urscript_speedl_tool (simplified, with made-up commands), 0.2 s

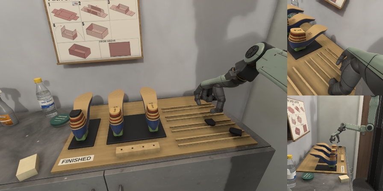R 247 316 508, -15 99 -6, -38 0 93, 36, tips 20 18 136, 20 94 137, 8 52 89, -14 49 80. Base. Camera 423, -2 43 90, 100 5 0

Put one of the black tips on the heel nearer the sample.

speedl(in_tool([-0.131, -0.023, 0.119, -0.15, -0.05, 0.85]), a=5)
rq_move(175)
set_thumb([0.000, 0.000, 0.000])
set_index([0.000, 0.000, 0.000])
set_middle([0.000, 0.000, 0.000])
set_ring([0.000, 0.000, 0.000])
set_base([0.000, 0.000, 0.00])
